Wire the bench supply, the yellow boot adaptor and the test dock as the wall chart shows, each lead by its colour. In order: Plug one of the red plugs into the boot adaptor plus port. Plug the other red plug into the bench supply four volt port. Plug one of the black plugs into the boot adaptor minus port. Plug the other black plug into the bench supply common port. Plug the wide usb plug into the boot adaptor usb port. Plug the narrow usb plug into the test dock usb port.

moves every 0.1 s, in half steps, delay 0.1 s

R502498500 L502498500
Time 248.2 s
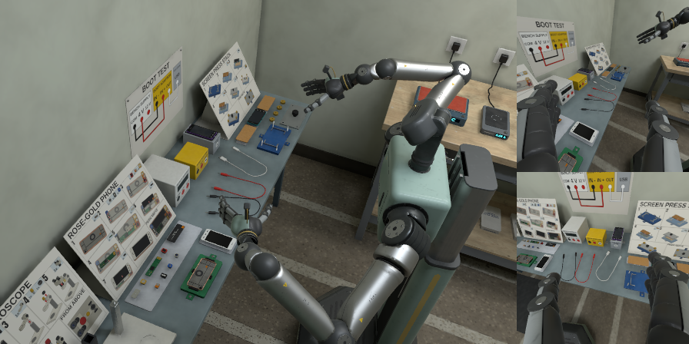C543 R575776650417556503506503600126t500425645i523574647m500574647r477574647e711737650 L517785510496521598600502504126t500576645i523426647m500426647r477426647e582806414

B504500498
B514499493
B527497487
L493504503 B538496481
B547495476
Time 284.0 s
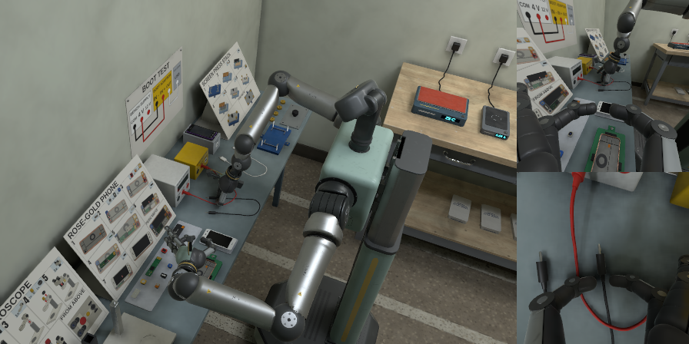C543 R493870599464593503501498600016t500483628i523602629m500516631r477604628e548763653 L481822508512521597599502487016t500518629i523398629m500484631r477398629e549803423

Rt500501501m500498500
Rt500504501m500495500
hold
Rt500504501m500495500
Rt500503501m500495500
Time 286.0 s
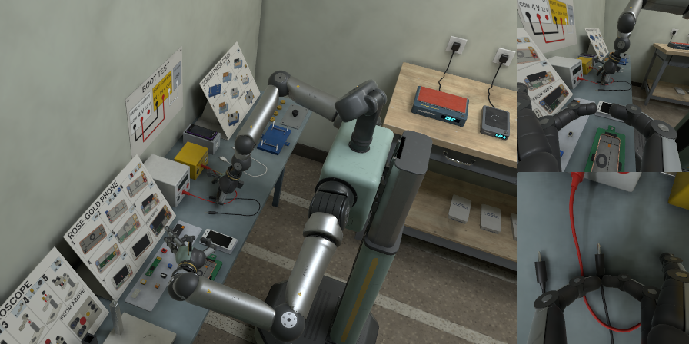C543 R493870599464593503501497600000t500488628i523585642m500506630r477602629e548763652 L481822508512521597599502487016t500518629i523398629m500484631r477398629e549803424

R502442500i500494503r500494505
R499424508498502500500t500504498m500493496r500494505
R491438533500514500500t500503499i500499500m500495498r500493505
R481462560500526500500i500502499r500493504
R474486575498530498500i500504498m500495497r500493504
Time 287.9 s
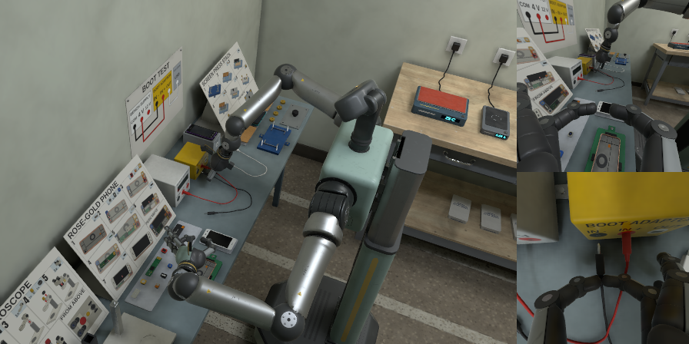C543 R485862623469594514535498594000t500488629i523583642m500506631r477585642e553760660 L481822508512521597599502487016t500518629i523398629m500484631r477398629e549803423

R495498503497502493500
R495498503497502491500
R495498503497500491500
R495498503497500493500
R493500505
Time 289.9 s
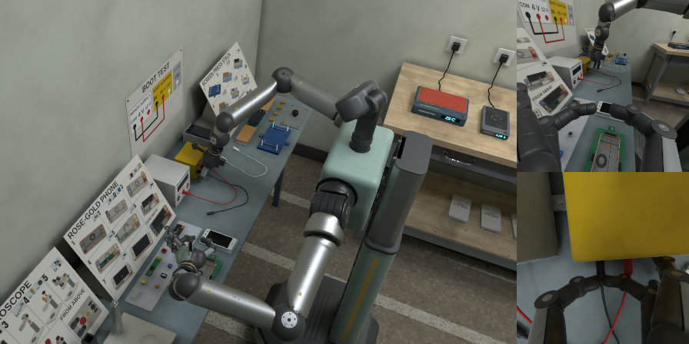C543 R479862626476596511535498594000t500488629i523578645m500506631r477578645e550761656 L481822508512521597599502487016t500518629i523398629m500484631r477398629e549803424

Rt500494501i500518489m500509500r500521487
Ri500517489m500510500r500516490
Rt500494501i500512491m500510501r500511491
Rt500494501m500508501r500505495
R502500500t500497500m500503501r500503497
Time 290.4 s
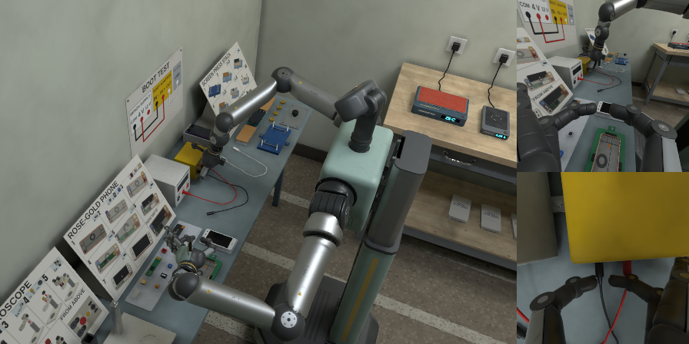C543 R478862626476597511535498594015t500483629i523601631m500516630r477600632e550761656 L481822508512521597599502487016t500518629i523398629m500484631r477398629e549803424

R504492501t500499500i500502498r500502498
R504478501t500501500m500499501
R505462493500496502500i500503497m500498500e503474496
R512450477500488502500
R518454460500480502500r500505496
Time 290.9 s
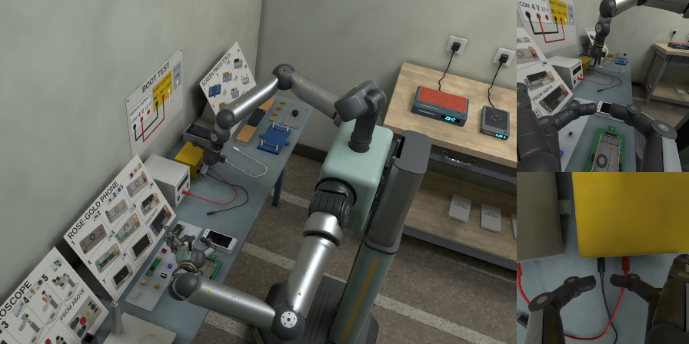C543 R479858625476596511534498594018t500482629i523601631m500517631r477598633e551758656 L481823508512521597599502487016t500518629i523398629m500484631r477398629e549803423

R525476443499474504500
R528496434501468504500r500503497
R529504432501466504500r500503497
R529506432499466504500r500503497
R529508430497466504500r500503498
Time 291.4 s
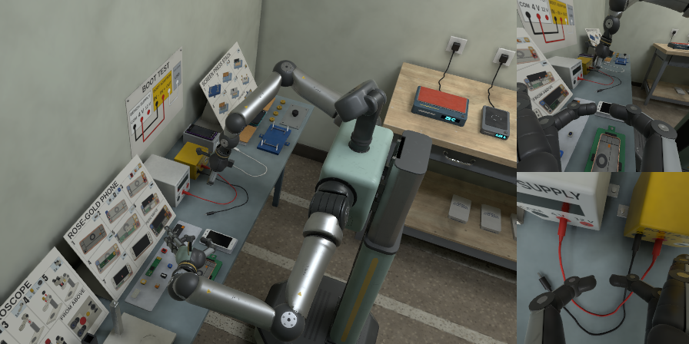C543 R485853608470595504506497600017t500482629i523600631m500516631r477599632e552753655 L481823508512521597599502487016t500518629i523398629m500484631r477398629e549803423

R531510432499468504500
R531514430499466504500r500503497
R528514434497468504500r500502498
R525514439497470504500
R522512449497474504500
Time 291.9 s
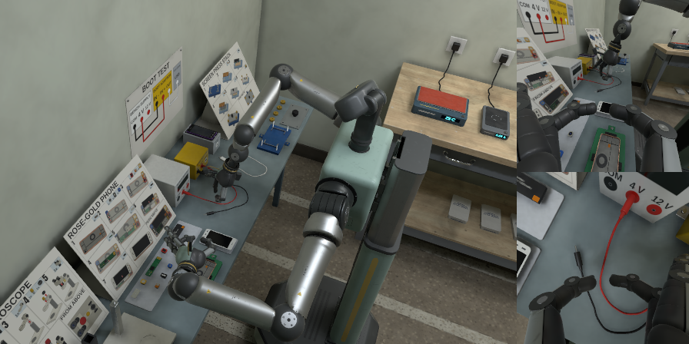C543 R492857588467594494475498597017t500482629i523600631m500516631r477602629e549754651 L481822508512521597599502487016t500518629i523398629m500484631r477398629e549803423

R516508464497482504500
R511504479498490502500
hold
R502500498500498500500
hold
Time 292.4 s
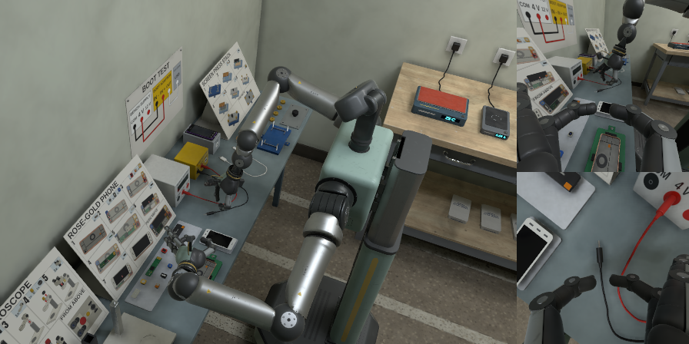C543 R495859581467594489464498593017t500482629i523600631m500516631r477602629e547756648 L481822508512521597599502487016t500518629i523398629m500484631r477398629e549803424

R502498500
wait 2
R496514497
R489532492
R491544493
R494548497e488528484
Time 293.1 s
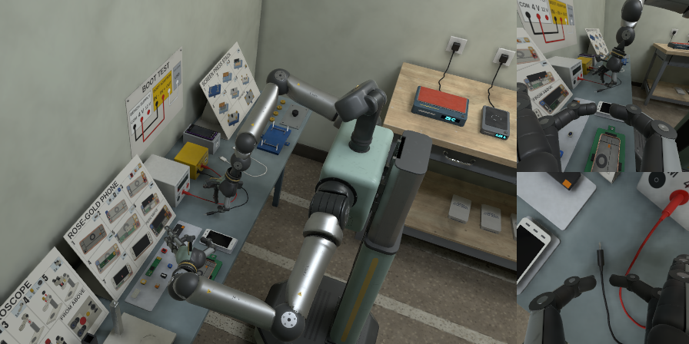C543 R493862580467594489463498593017t500482629i523600631m500516631r477602629e546759647 L481822508512521597599502487016t500518629i523398629m500484631r477398629e549803424

R500538500
R502522500
hold
hold
Rt500503501i500502498m500496500
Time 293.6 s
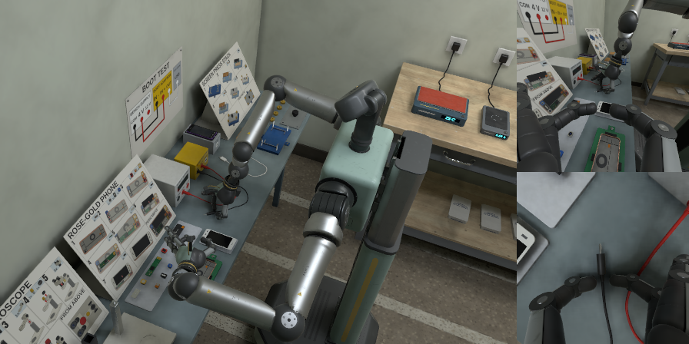C543 R492870579466594489463497593016t500483628i523600631m500516631r477604628e544763644 L481822508512521597599502487016t500518629i523398629m500484631r477398629e549803423

Rt500504501m500495500
Rm500495500
Rt500503501m500495500
Rt500503500m500495500
Rt500503500m500495500
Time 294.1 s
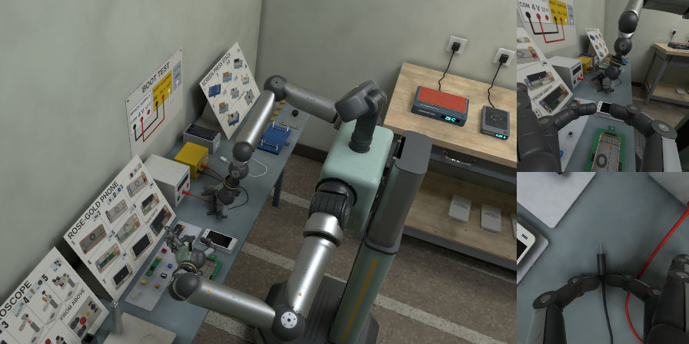C543 R492870579466594489463498593006t500487629i523600632m500510631r477604627e544763644 L481822508512521597599502487016t500518629i523398629m500484631r477398629e549803424

Rt500503500m500495500
Rt500501501m500499500
Rt500501499i500502498m500496498r500497503
R504506503t500504498i500499500m500492496r500494505
Rt500506497i500496503m500489494
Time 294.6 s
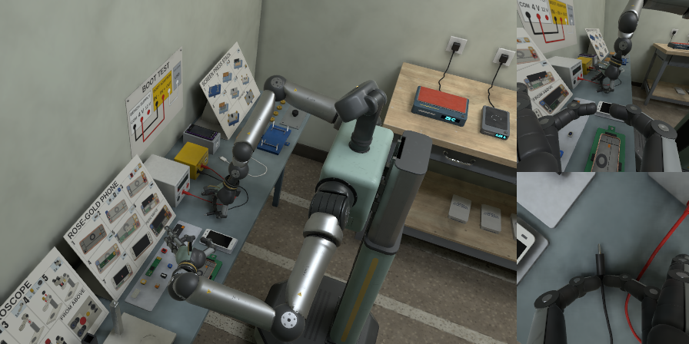C543 R492870579466594489463497593001t500488628i523599632m500507631r477604628e544763644 L481822508512521597599502487016t500518629i523398629m500484631r477398629e549803424

Ri500494504r500494505
Ri500495503m500490494r500494505
Ri500498502
hold
hold
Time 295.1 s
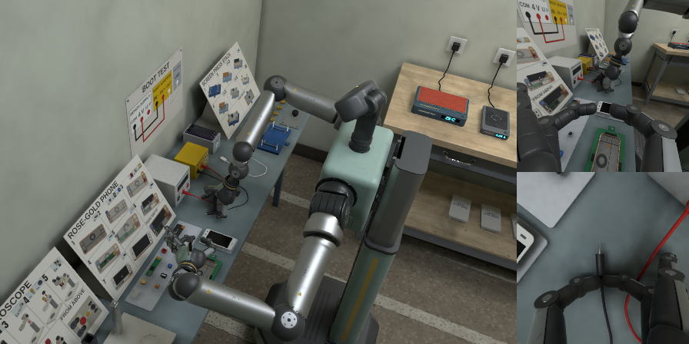C543 R492870579466594490463497593000t500489628i523588640m500506630r477604628e544763644 L481822508512521597599502487016t500518629i523398629m500484631r477398629e549803424

R504486503i500500499
R502464502i500498501
R498432502496502499500i500496502m500490494r500494505
R494416501498508500500t500504498i500494504m500493496r500494505
R481434503498520500500t500503499i500495503m500495497r500494505
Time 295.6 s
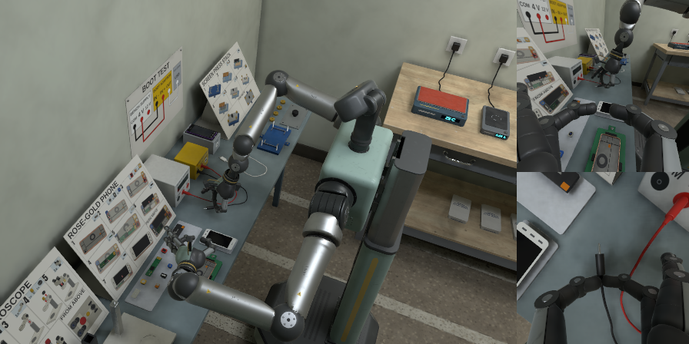C543 R491860580467594489465498594000t500489628i523587641m500506630r477597633e545758646 L481823508512521597599502487016t500518629i523398629m500484631r477398629e549803424

R469462503496532499500i500497501m500494497r500493505
R461484506496536499500i500500499m500495497r500493504
R461494506498538500500i500501499r500493504
R463498504498538500500i500499500r500494504
R463500504496536499500i500499500r500495503
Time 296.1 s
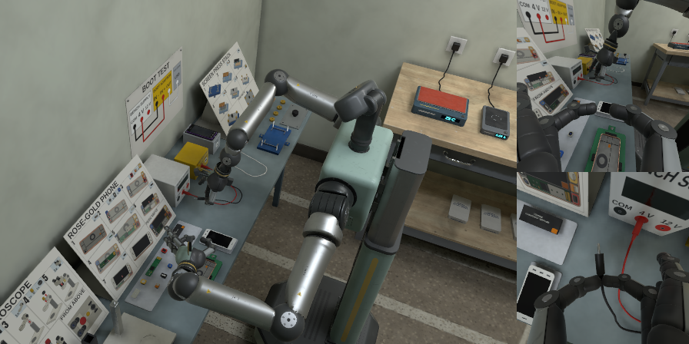C543 R482853581465594497495501600000t500488629i523583642m500506631r477587640e544755641 L481822508512521597599502487016t500518629i523398629m500484631r477398629e549803423

R461504506496536501500i500501500r500497502
R463510506498536502500r500499500
R465518505498536502500
R467526505498532502500
R479534503498520502500
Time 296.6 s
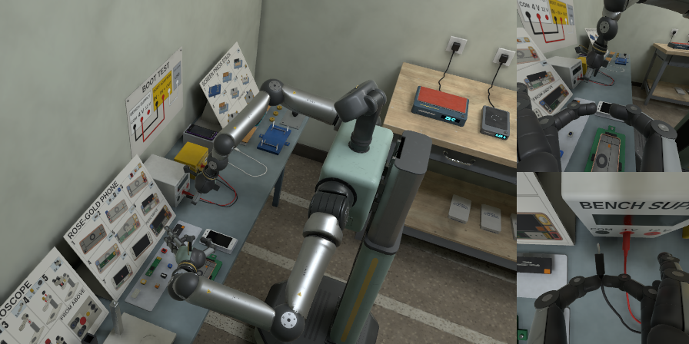C543 R471856583466594506528505596000t500488629i523584642m500506631r477584642e540760632 L481822508512521597599502487016t500518629i523398629m500484631r477398629e549803423

R491534503500510500500
R500520502
R502504500
R502498500500500502500
hold
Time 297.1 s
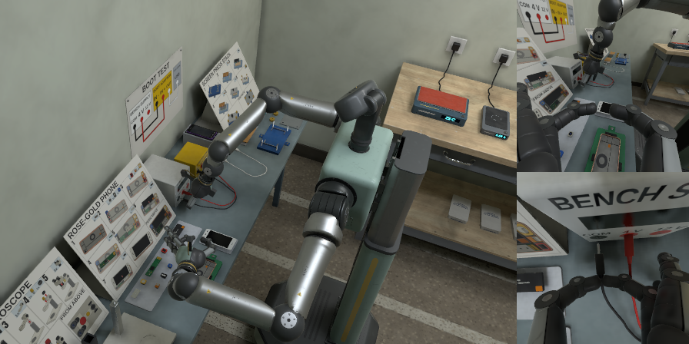C543 R469862583466594508535505593000t500488629i523584642m500506631r477584642e538765628 L481822508512521597599502487016t500518629i523398629m500484631r477398629e549803424

hold
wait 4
R502498502499500496500
R502498502497502491500
R500498502495502491500
R498498502495502491500
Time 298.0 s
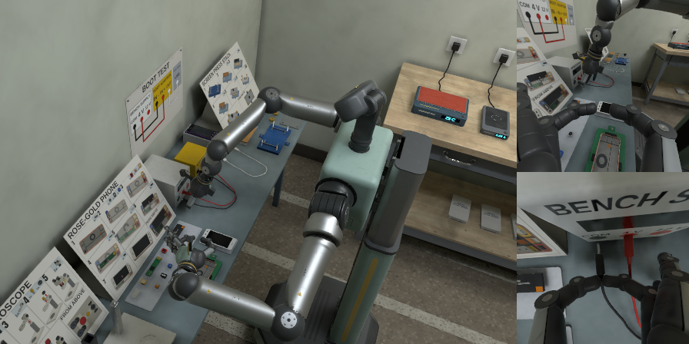C543 R469862583470595507536505593000t500488629i523584642m500506631r477584642e538765628 L481822508512521597599502487016t500518629i523398629m500484631r477398629e549803423

R497498504
R495498503498500498500
R493498507500500498500
R491498507
R489498506
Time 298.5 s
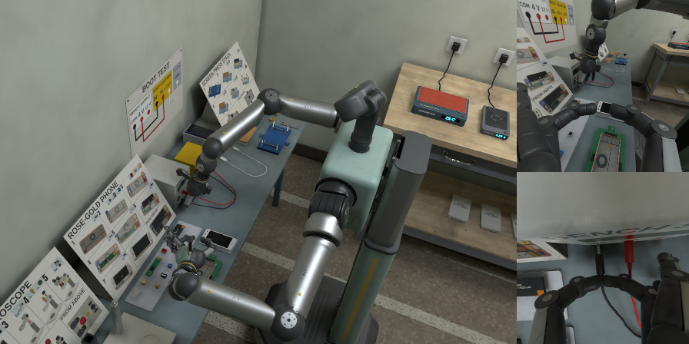C543 R467862584474596505537505593000t500488629i523584642m500506631r477584642e538766626 L481822508512521597599502487016t500518629i523398629m500484631r477398629e549803423

R487496508
R486496510m500494496r500499501
R486496512t500504498i500499500m500493496r500497502
R486496512t500505497i500498501m500491495r500496502
R484496512t500506497i500497501r500496502
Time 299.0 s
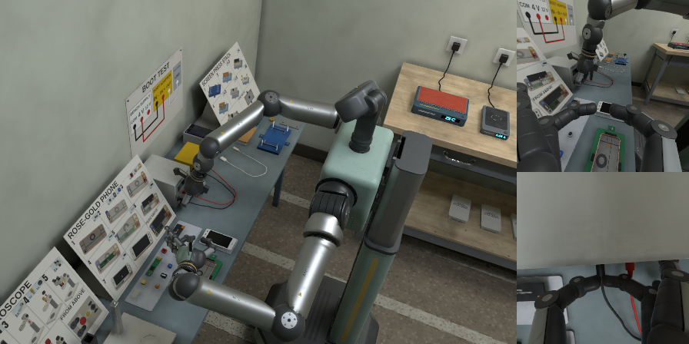C543 R464862585474597505536505593000t500488629i523583643m500506631r477582643e537767624 L481822508512521597599502487016t500518629i523398629m500484631r477398629e549803423

R484496512i500496502m500490494r500497501
R488496510t500507496m500489493r500498501
Ri500497501r500498501
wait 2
R497498508t500505497i500502499m500491494r500502499
R499498504500500500500t500501498i500511495m500498497r500512494
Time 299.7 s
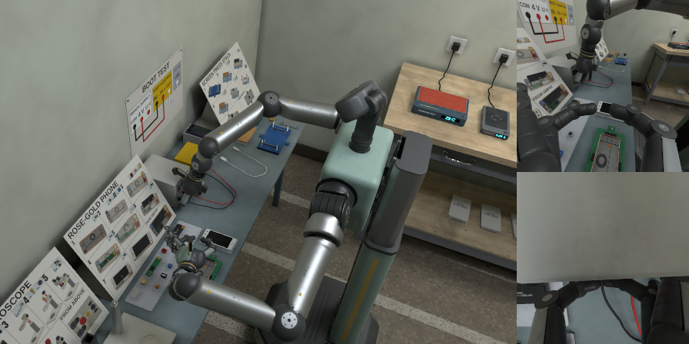C543 R463862585474597505536505593000t500488629i523578645m500506631r477578645e537767623 L481822508512521597599502487016t500518629i523398629m500484631r477398629e549803424

R501498504500500500500t500496500i500515491m500507499r500514492
Rt500494501i500517489m500510500r500517490
R501498504t500494501i500513491m500511501r500513491
Rt500494501i500509493m500510502r500511491
Rt500498500i500506495m500509502
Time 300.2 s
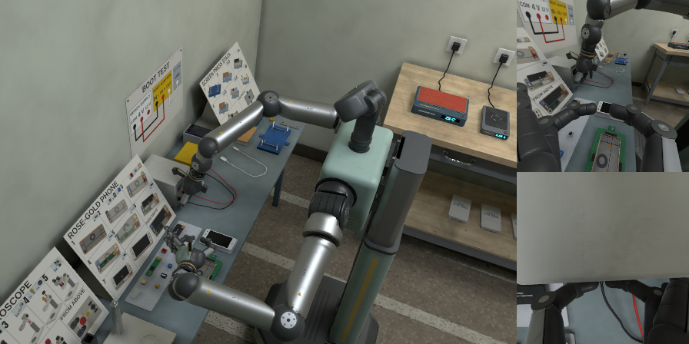C543 R463862585474596505536505593010t500484629i523596634m500512629r477596635e537767624 L481823508512521597599502487016t500518629i523398629m500484631r477398629e549803424

hold
R501494504m500506502r500504496
R501478504m500505502r500504496
R506460511m500502502
R520452529502504502500m500497500
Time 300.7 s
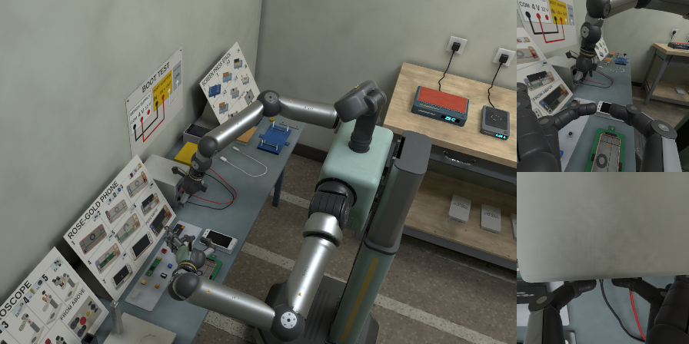C543 R463860586474596505536505593020t500482629i523602629m500520631r477598633e537766624 L481823508512521597599502487016t500518629i523398629m500484631r477398629e549803424

R532458553502508502500m500496499
R545480578502510502500m500496499r500504496
R551500591504512503500
R553508593504512503500
R553508591504512503500
